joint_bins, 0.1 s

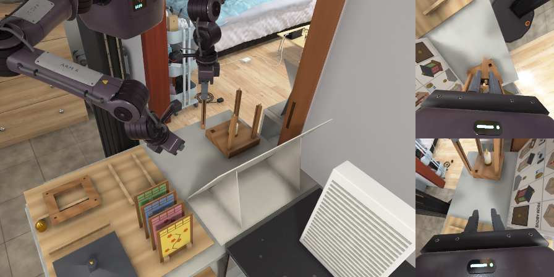R joints 66 75 -82 95 -61 29 32, 442 -291 188, 1 63 -78, 98 -15 -11, 28. L joints 103 0 -109 93 -70 12 34, 410 -66 227, -1 0 -100, -52 85 0, 16. Torso joints 879. Base. Camera 826 -838 814, -34 66 -67, 87 49 4

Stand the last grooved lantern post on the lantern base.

139 124 126 119 111 111 131 65 129 134 126 132 129 127 151 1 128 128 128 128
